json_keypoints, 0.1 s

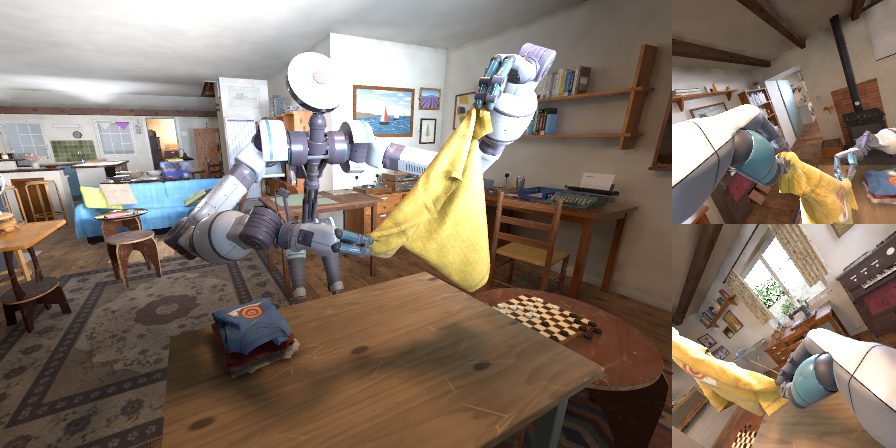R 756 -63 1069, -11 95 -29, 99 14 8, 0, tips 18 56 151, 28 68 155, 6 68 154. L 763 247 1383, 10 -56 -82, -56 66 -51, 0, tips 21 -56 150, 31 -70 155, 5 -68 152. Base. Camera 1388 -336 1308, -92 30 -27, 31 95 -2
{"right": {"points": [769.5, -177.4, 1104.1, 746.4, -64.8, 1068.4, 766.2, -62.0, 1070.0], "thumb": [18.0, 55.7, 150.7], "index": [28.4, 68.0, 154.7], "middle": [6.3, 68.2, 154.1]}, "left": {"points": [750.9, 313.5, 1481.9, 757.3, 253.3, 1377.8, 768.4, 240.2, 1388.0], "thumb": [21.3, -55.6, 150.3], "index": [31.4, -70.0, 154.6], "middle": [5.5, -68.3, 152.4]}, "base": [0.0, 0.0, 0.000]}

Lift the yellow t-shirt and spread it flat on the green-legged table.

{"right": {"points": [779.9, -186.3, 1127.5, 757.6, -77.2, 1081.7, 777.3, -74.2, 1083.5], "thumb": [25.2, 83.8, 136.6], "index": [29.0, 44.1, 143.5], "middle": [7.0, 55.8, 148.6]}, "left": {"points": [755.0, 323.7, 1469.1, 760.7, 265.9, 1363.6, 772.6, 253.0, 1373.2], "thumb": [25.6, -81.9, 137.3], "index": [28.9, -46.6, 144.3], "middle": [6.2, -61.5, 149.3]}, "base": [0.1, 0.0, 0.000]}
